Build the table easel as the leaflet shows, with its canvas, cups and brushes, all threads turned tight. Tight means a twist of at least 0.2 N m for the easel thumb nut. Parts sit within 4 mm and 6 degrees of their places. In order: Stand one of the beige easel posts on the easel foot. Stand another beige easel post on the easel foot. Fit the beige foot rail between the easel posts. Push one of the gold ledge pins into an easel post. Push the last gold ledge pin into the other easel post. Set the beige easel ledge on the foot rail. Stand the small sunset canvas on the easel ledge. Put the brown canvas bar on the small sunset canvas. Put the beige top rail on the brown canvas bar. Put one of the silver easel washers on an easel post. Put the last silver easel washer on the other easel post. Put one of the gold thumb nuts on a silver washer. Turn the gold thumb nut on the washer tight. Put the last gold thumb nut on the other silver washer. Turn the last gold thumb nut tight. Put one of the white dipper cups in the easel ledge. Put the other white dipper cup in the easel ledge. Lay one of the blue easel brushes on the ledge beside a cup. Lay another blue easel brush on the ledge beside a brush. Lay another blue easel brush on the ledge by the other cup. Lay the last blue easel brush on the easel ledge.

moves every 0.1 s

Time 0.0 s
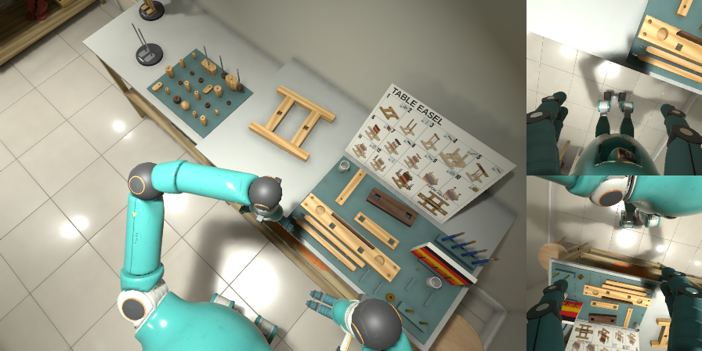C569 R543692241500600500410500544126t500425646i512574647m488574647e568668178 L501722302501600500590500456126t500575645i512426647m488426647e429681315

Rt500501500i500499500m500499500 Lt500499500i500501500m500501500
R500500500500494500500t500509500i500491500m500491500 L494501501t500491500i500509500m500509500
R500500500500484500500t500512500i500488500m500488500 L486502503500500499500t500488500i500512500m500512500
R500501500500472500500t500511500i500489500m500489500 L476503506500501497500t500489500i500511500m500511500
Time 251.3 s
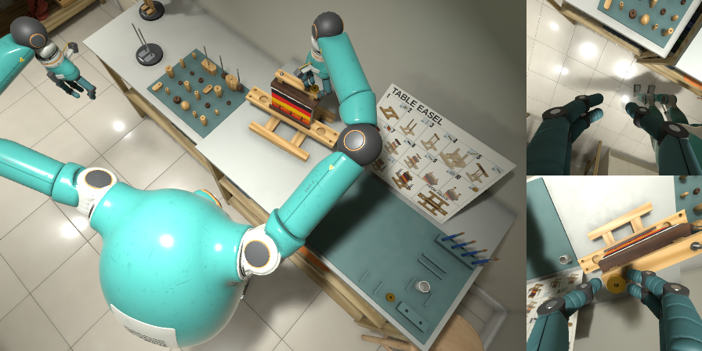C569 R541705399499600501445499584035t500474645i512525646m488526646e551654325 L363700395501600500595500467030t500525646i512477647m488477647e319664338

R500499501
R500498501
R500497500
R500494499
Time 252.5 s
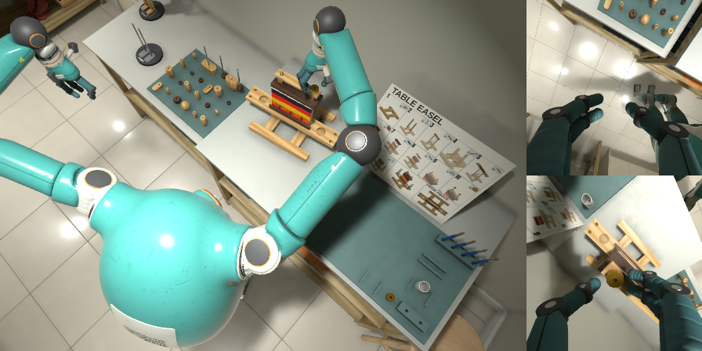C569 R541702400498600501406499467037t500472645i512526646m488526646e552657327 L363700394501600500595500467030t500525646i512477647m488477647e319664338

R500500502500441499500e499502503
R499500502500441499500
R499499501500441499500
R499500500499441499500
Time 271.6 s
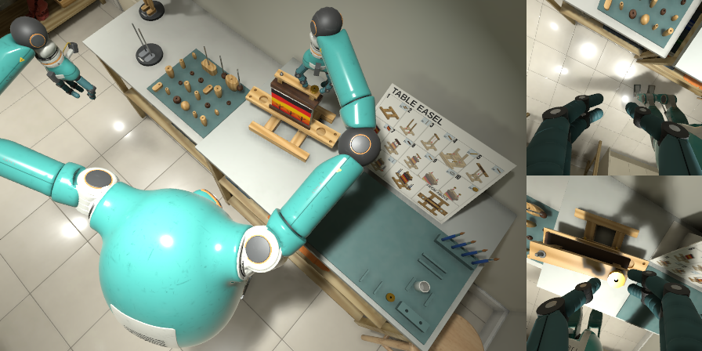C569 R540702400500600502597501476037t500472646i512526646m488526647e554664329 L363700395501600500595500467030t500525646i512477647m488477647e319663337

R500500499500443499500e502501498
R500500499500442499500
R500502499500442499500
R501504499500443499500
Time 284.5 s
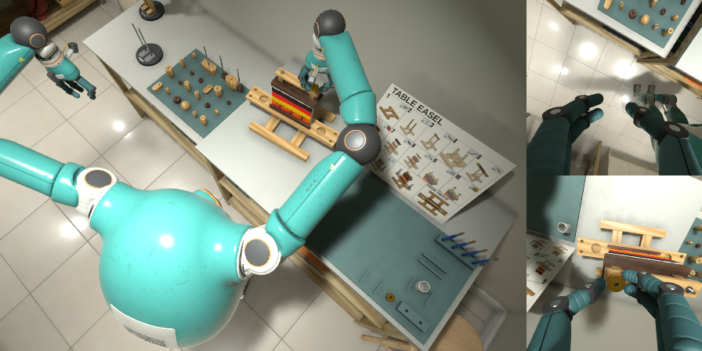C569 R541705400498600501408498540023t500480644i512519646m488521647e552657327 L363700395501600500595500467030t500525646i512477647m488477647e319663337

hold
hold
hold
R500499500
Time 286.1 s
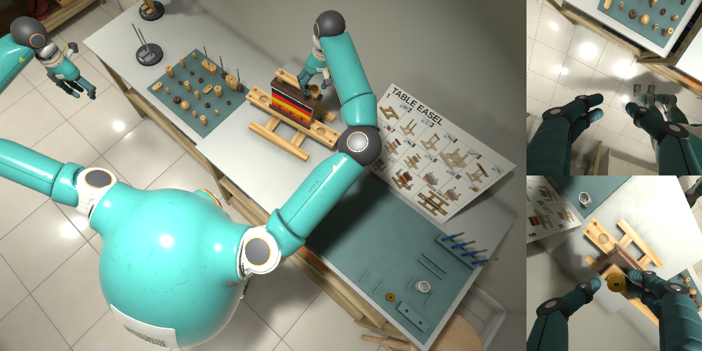C569 R541705400498600501402498479036t500473645i512526647m488526647e553659327 L363700395501600500595500467030t500525646i512477647m488477647e319663337

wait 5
R500501500
hold
R500501500
hold
hold
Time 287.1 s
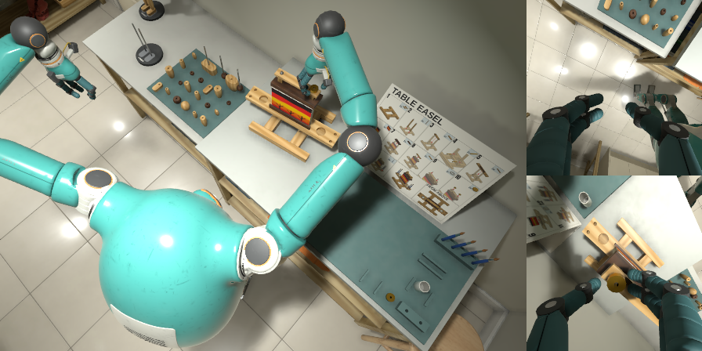C569 R541705400498600501402498480036t500473645i512526647m488526647e553659327 L363700395501600500595500467030t500525646i512477647m488477647e319663337

R500500501t500508500i500492500m500491500
R500501502499501500500t500503500i500498500m500498500
Rt500512497i500491498m500491498
Rt500505500i500495500m500494500
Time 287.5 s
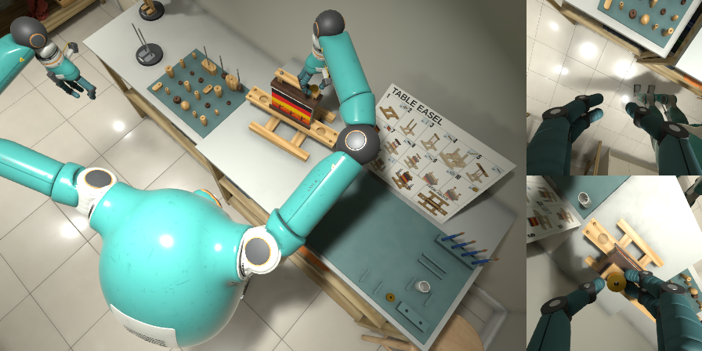C569 R541706400498600500402498480026t500478645i512522646m488521646e552660328 L363700395501600500595500468030t500525646i512477647m488477647e319663337

Rm500495500
Rt500499500i500500501m500500501
R500500500t500511496i500492497m500492497
Rt500522489i500484493m500484493
Rt500526487i500480491m500480491
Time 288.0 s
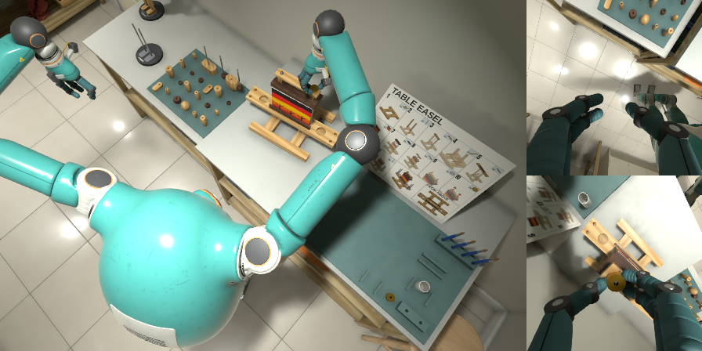C569 R541706400498600500402498480017t500483644i512518646m488517646e552659328 L363700395501600500595500467030t500525646i512477647m488477647e319663337

hold
R500499500500503500500t500525487i500478491m500480492
R500499500500517500500t500523489i500480492m500482493
R500499500500530500500t500517493i500485495m500487496
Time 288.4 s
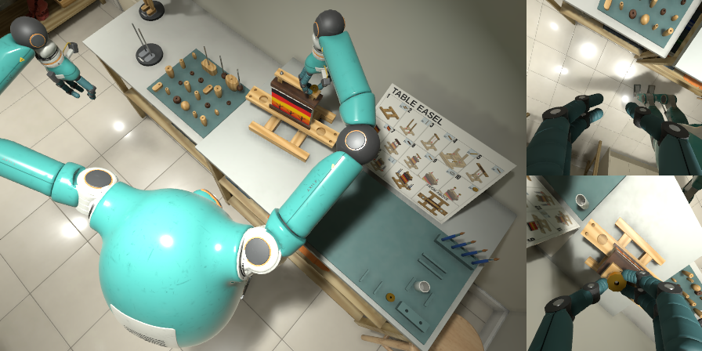C569 R541706401498600500401498485015t500484644i512518646m488516645e552659328 L363700395501600500595500467030t500525646i512477647m488477647e319663337

R500499500500523500500
R500499500500509500500t500518492m500486495
R500500500t500520490i500486494m500483493
Rt500522489i500485493m500482492
Ri500484493
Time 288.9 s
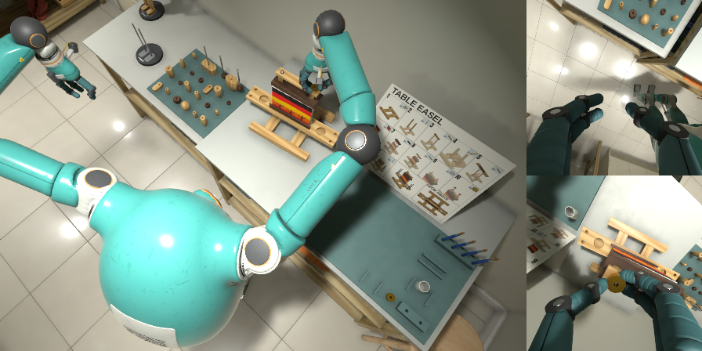C569 R541706400498600500401498511014t500484644i512516645m488516646e552659328 L363700395501600500595500467030t500525646i512477647m488477647e319663337

hold
R500500500500510500500t500521490i500485494
R500500500500526500500e497493498
R500499500500529500500
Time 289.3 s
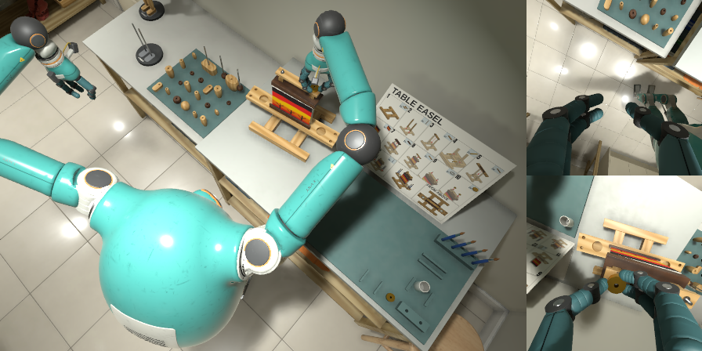C569 R541706400498600500406498534015t500484644i512514645m488518646e552658327 L363700394501600500595500467030t500525646i512477647m488477647e319663337

R499499500500516500500
R500500501500505500500i500488495
hold
hold
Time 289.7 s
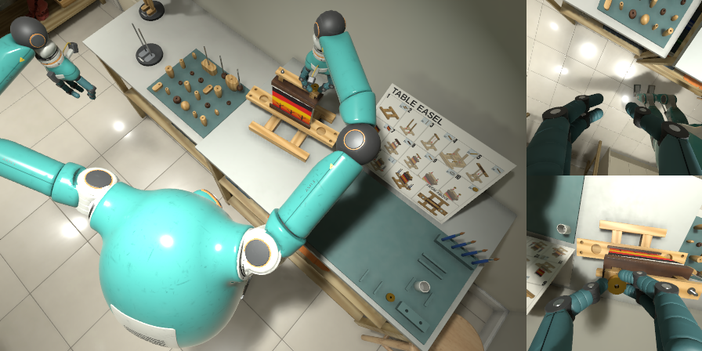C569 R541706400498600500409498542015t500484644i512513645m488519646e552657327 L363700394501600500595500467030t500525646i512477647m488477647e319663337

hold
hold
R500500500500515500500
R499500500500527500500
R500499500500520500500t500519492i500494498m500479492
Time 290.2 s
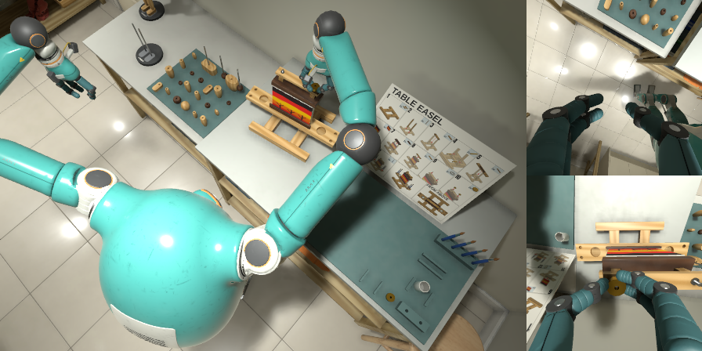C569 R541706400498600501416498554012t500485644i512511644m488519646e552656327 L363700394501600500595500468030t500525646i512477647m488477647e319663337

R500499500500508500500t500514494i500499500m500481493
Rt500516493m500479492
Rt500517492i500498499m500477491
Rt500514494m500482494
Rt500505498i500499499m500494498
Rt500499500i500501500m500501500
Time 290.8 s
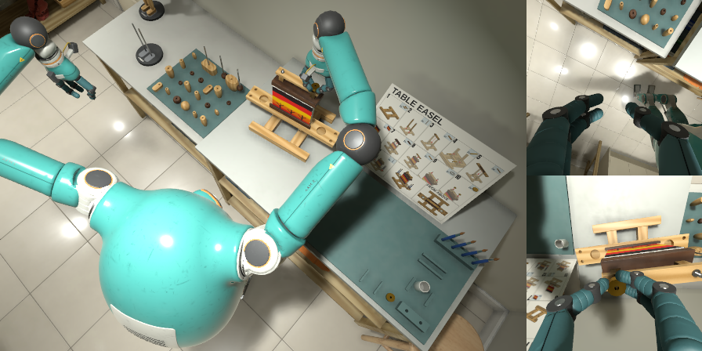C569 R541706400498600501423498564013t500485644i512510644m488521647e552656327 L363700394501600500595500467030t500525646i512477647m488477647e319663337

Rt500498500i500502500m500502500
Rt500497500i500504500m500503500
Rt500496500i500505500m500504500
Rt500494501i500512502m500504500
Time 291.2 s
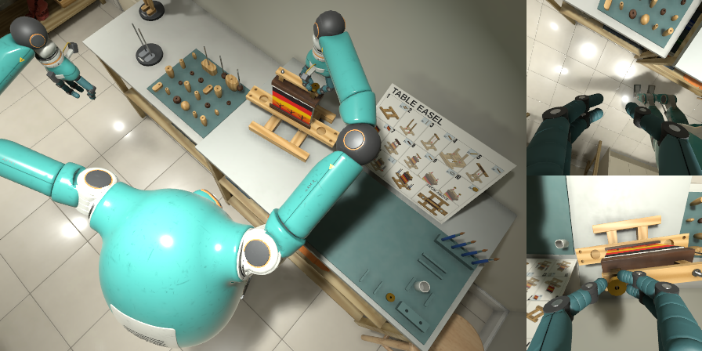C569 R541705400498600501423498564020t500481644i512513644m488524647e552656327 L363700394501600500595500467030t500525646i512477647m488477647e319663337

Rt500494501i500514503m500501500
Ri500514503m500499500
Ri500506501
Rt500498500i500501500
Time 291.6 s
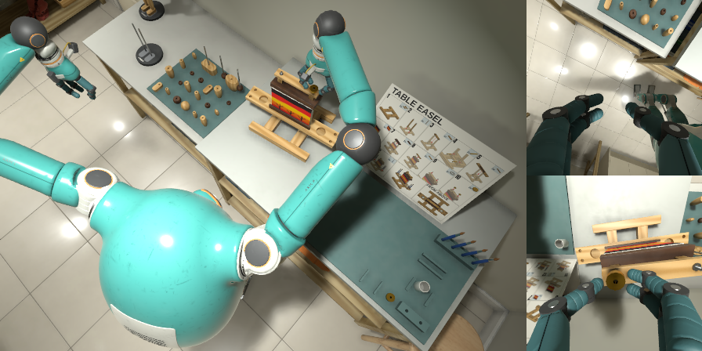C569 R541705400498600501423498564032t500476645i512526647m488524647e551656327 L363700395501600500595500467030t500525646i512477647m488477647e319663337

Ri500498500
hold
Ri500498500
hold
R500499500t500497501i500502500m500503500
R500492500i500503500
R501485499501500500500t500497500
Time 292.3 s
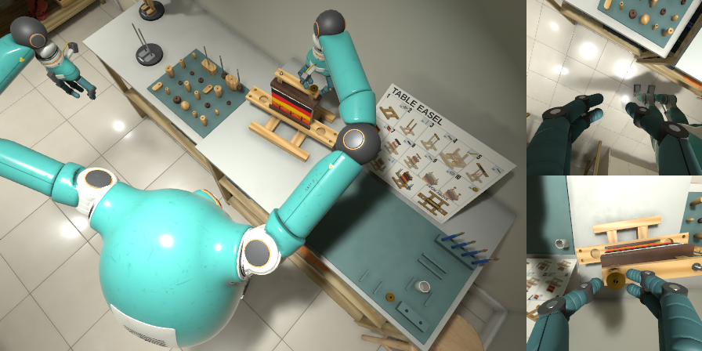C569 R541705400498600501423498564034t500474646i512525647m488525647e551656327 L363700395501600500595500467030t500525646i512477647m488477647e319663337

R503485495503501500500
R507489490505502502500
R514494481509503505500
R520498472514503508500
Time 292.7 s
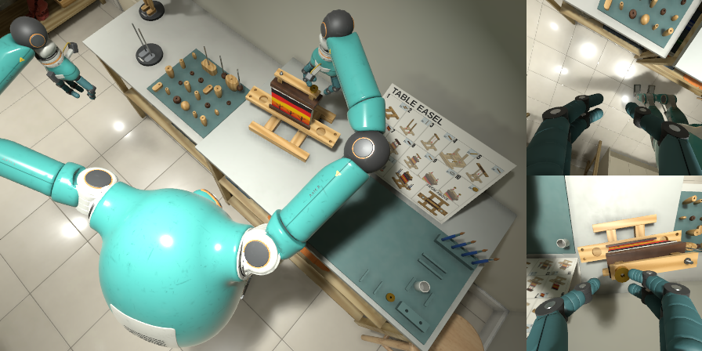C569 R544699396495599509425490566038t500472645i512527647m488527647e557654319 L362700395501600500595499467030t500525646i512477647m488477647e319663337

R526503462518502511500
R530507456520500513500
R530512454520499513500
R529514455519499513500
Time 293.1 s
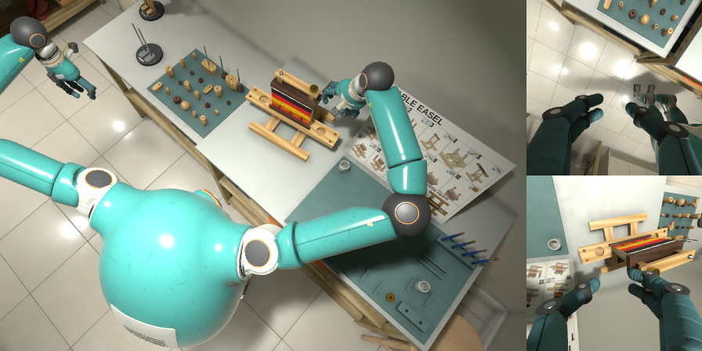C569 R556702379479591537430460559038t500472645i512527647m488527647e575663285 L363700394501600500595499467030t500525646i512477647m488477647e319663337

R528517456517500513500
R528518456516500513500
R527520456514499512500
R526522457513499511500e489522446
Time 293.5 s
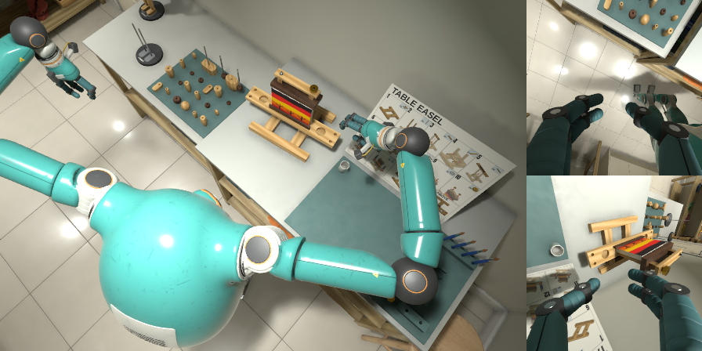C569 R566708362466576556439437548038t500472645i512527647m488527647e575674254 L363700395501600500595499468030t500525646i512477647m488477647e319663337

R525523458511500510500e487523453
R524524459509500509500e486522460
R523526459507501508500e486520467
R521527459505501508500
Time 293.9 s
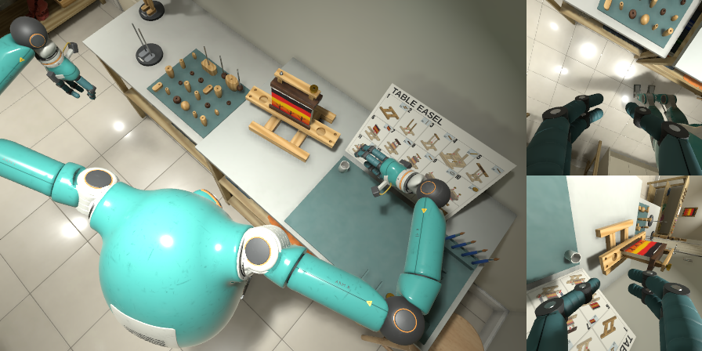C569 R577719342456559568450421536038t500472645i512527647m488527647e570684236 L363700395501600500595499468030t500525646i512477647m488477647e319663337

R520527458503501507500
R519527458501502506500
R518528459499503505500e489498485
R516528459496504505500e491484491
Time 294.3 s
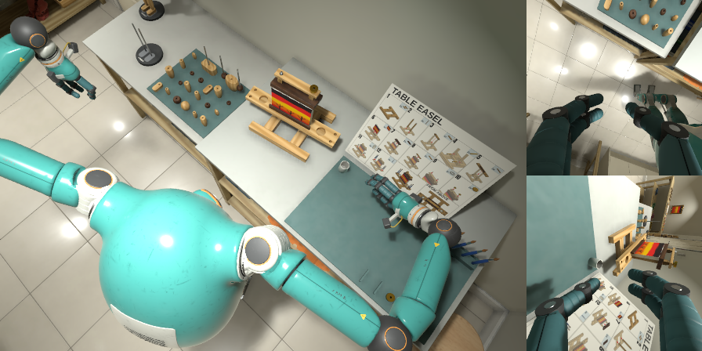C569 R585729326454553571458416535038t500472645i512527647m488527647e564687228 L363700395501600500595499467030t500525646i512477647m488477647e319663337

R515527458494505504500e493478495
R514527457492505502500e494476498
R513526456489506501500e494475500
R512525456487508501500e494476502
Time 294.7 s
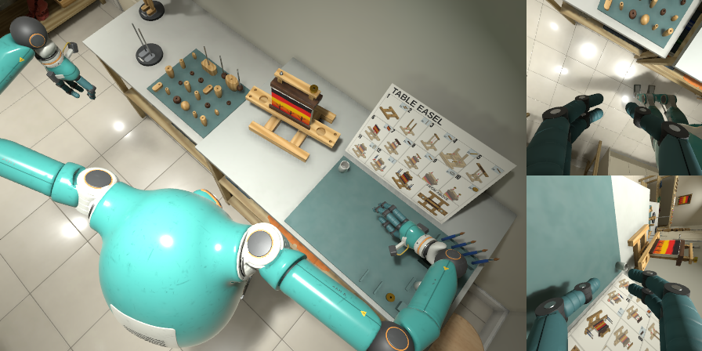C569 R591741307457557569464418545038t500472645i512527647m488527647e561677226 L363700395501600500595500468030t500525646i512477647m488477647e319663337

R511523455484510500500e493475502
R509521454482511499500e491476500
R508519453479512497500e488477498
R507517452477514496500e486477498
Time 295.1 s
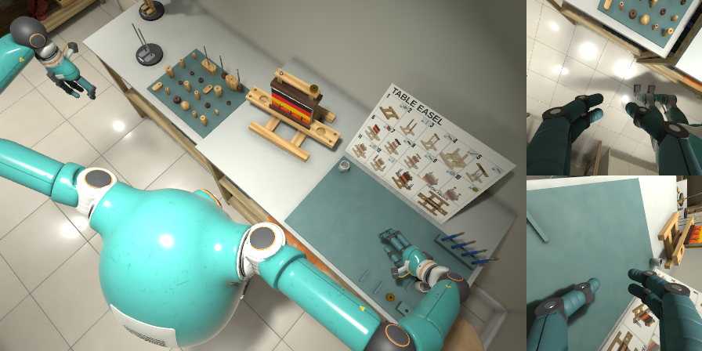C569 R596751287467574559473433569038t500472645i512527647m488527647e557667226 L363700395501600500595500468030t500525646i512477647m488477647e319663337

R506513452475516495500e484474501
R505510453474517494500e485471506
R504508455474518493500
R503505457475519493500
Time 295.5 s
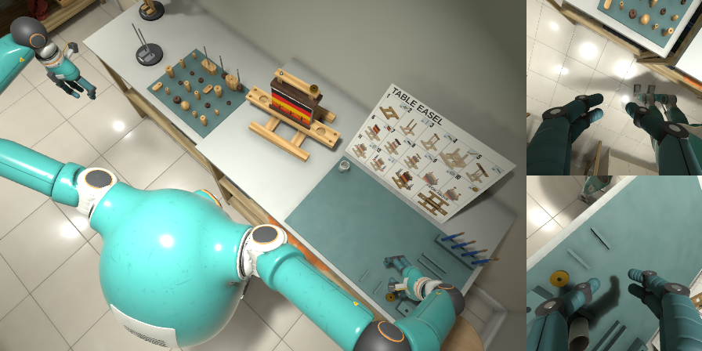C569 R599756265485593533489465593038t500472645i512527647m488527647e551655228 L363700394501600500595500467030t500525646i512477647m488477647e319663337

R502502462477519493500
R501501468480518493500
R501502478486515495500
R500503487492511497500
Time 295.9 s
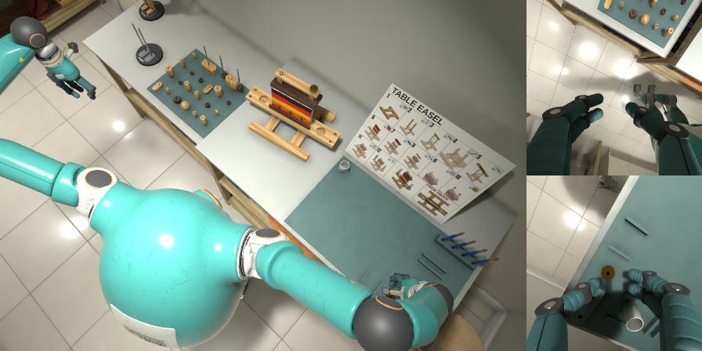C569 R600757249501600503516497599038t500472645i512527647m488527647e549645238 L362700395500600500595500468030t500525646i512477647m488477647e319663337

R500508495497507499500
R500511498499503500500
R500508500
hold
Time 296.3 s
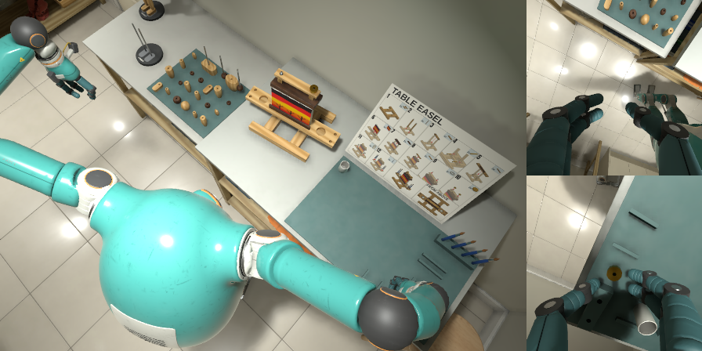C569 R600760247502600499522500598038t500472645i512527647m488527647e552645241 L363700395501600500595500467030t500525646i512477647m488477647e319663337

hold
hold
hold
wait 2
R500506499
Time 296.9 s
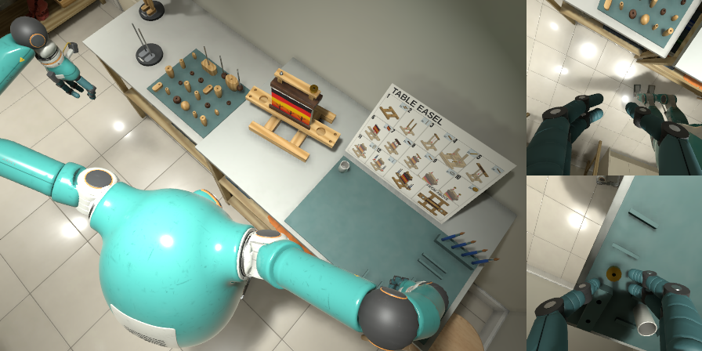C569 R600760247502600500522500598038t500472645i512527647m488527647e552645241 L363700395501600500595500467030t500525646i512477647m488477647e319663337

R499512498
R499514498
R500512499500501500500
R500511500
